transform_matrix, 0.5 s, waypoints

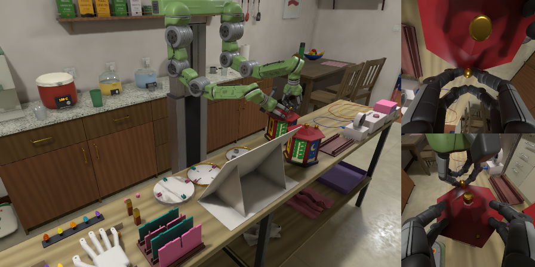R 539 126 180, 14 81 -57, 98 -17 0, 80, tips 18 -48 147, 18 48 147, -18 48 147, -18 -47 146. L 538 249 175, -4 23 -97, -98 -20 -1, 11, tips 18 13 146, 18 -14 146, -18 -5 143, -18 6 143. Base. Camera 1258 -1021 709, -68 57 -46, 64 77 0
right matrix: 0.097 0.985 0.143 0.539 0.559 -0.173 0.811 0.126 0.824 0.001 -0.567 0.180; gripper: 0.080; thumb: 0.018 -0.048 0.147; index: 0.018 0.048 0.147; middle: -0.018 0.048 0.147; ring: -0.018 -0.047 0.146
left matrix: 0.200 -0.979 -0.042 0.538 -0.951 -0.205 0.232 0.249 -0.235 -0.006 -0.972 0.175; gripper: 0.011; thumb: 0.018 0.013 0.146; index: 0.018 -0.014 0.146; middle: -0.018 -0.005 0.143; ring: -0.018 0.006 0.143
base: 0.000 0.000 0.000

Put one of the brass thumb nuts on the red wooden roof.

right matrix: 0.100 0.985 0.141 0.538 0.565 -0.173 0.807 0.125 0.819 -0.002 -0.573 0.175; index: 0.018 0.047 0.147; middle: -0.018 0.050 0.147; ring: -0.018 -0.050 0.147
left matrix: -0.774 -0.603 0.193 0.553 -0.586 0.798 0.142 0.245 -0.239 -0.004 -0.971 0.174; gripper: 0.000; thumb: 0.018 -0.002 0.139; index: 0.018 0.009 0.135; middle: -0.018 0.006 0.137; ring: -0.018 -0.006 0.137
